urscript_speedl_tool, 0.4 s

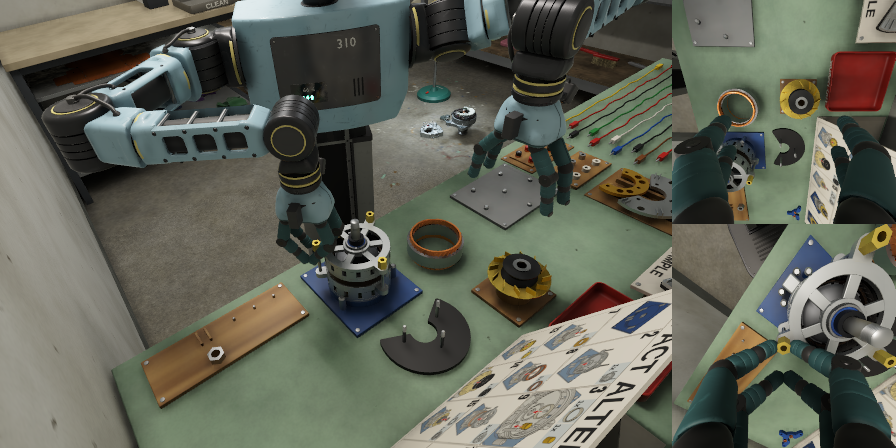R -81 488 509, 0 100 0, 97 0 -25, 10, tips 19 -13 130, 19 13 131, -19 6 128, -19 -7 128. L 233 391 524, 0 100 0, 59 0 -81, 110, tips 19 63 131, 19 -63 131, -19 -63 131, -19 63 132. Base. Camera 611, -6 65 76, 100 9 0

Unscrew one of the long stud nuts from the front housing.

speedl(in_tool([0.008, -0.024, 0.000, 0.01, 0.00, 1.40]), a=5) # right
rq_move(194) # right
set_thumb([0.000, -0.022, 0.001]) # right
set_index([0.000, 0.020, 0.001]) # right
set_middle([0.000, 0.034, 0.006]) # right
set_ring([0.000, -0.030, 0.006]) # right
speedl(in_tool([0.001, 0.001, 0.000, 0.00, 0.00, 0.00]), a=5) # left
rq_move(4) # left
set_thumb([0.000, 0.000, 0.000]) # left
set_index([0.000, 0.000, 0.000]) # left
set_middle([0.000, 0.000, 0.000]) # left
set_ring([0.000, 0.000, 0.000]) # left
set_base([0.000, 0.000, 0.000])
